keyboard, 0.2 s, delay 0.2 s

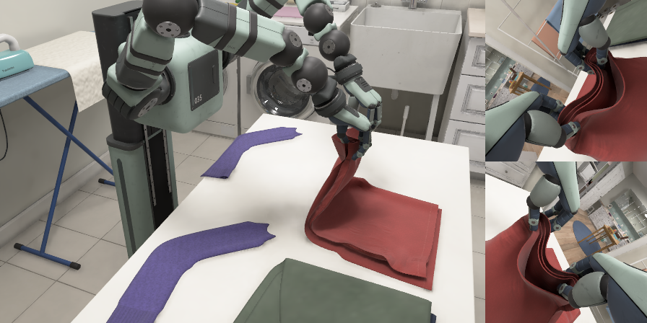R 228 462 827, 2 100 0, 100 -2 -1, 0, tips 12 42 101, 19 50 106, 2 48 106, -11 42 103. L 274 459 928, 3 100 -2, -71 3 70, 0, tips 18 -36 102, 21 -50 106, 4 -49 105, -11 -43 102. Base. Camera 640, 0 51 86, 100 1 0

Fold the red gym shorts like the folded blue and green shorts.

L> x1 B 30 0 0.0
